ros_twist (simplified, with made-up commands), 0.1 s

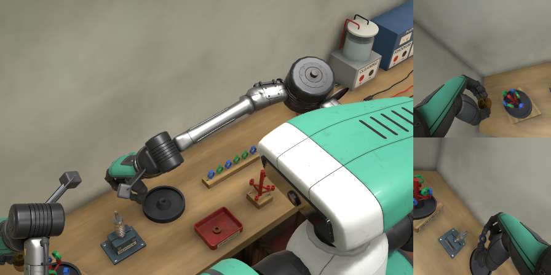R 472 177 166, 2 0 -100, 94 33 2, 8, tips 17 30 107, 18 62 108, 7 44 66, -10 42 59, -22 40 53. L 400 429 252, 1 0 -100, -88 -48 -1, 22, tips 16 -27 124, 25 -63 125, 5 -65 125, -10 -43 56, -22 -42 51. Base. Camera -185 446 1020, 57 -43 -70, -60 -80 -1

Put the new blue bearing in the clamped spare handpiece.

right_twist: {linear: {x: -0.001, y: 0.066, z: -0.085}, angular: {x: -0.01, y: 0.01, z: 0.14}}
right_gripper: {position: 0.000}
right_thumb: {thumb_x: 0.000, thumb_y: 0.000, thumb_z: 0.000}
right_index: {index_x: 0.000, index_y: 0.000, index_z: 0.000}
right_middle: {middle_x: 0.000, middle_y: 0.000, middle_z: 0.000}
right_ring: {ring_x: 0.000, ring_y: 0.000, ring_z: 0.000}
right_little: {little_x: 0.000, little_y: 0.000, little_z: 0.000}
left_twist: {linear: {x: 0.000, y: 0.000, z: 0.000}, angular: {x: 0.00, y: 0.00, z: 0.00}}
left_gripper: {position: 0.007}
left_thumb: {thumb_x: 0.000, thumb_y: 0.000, thumb_z: 0.000}
left_index: {index_x: 0.000, index_y: 0.000, index_z: 0.000}
left_middle: {middle_x: 0.000, middle_y: 0.000, middle_z: 0.000}
left_ring: {ring_x: 0.000, ring_y: 0.000, ring_z: 0.000}
left_little: {little_x: 0.000, little_y: 0.000, little_z: 0.000}
cmd_vel: {linear: {x: 0.000, y: 0.000}, angular: {z: 0.00}}
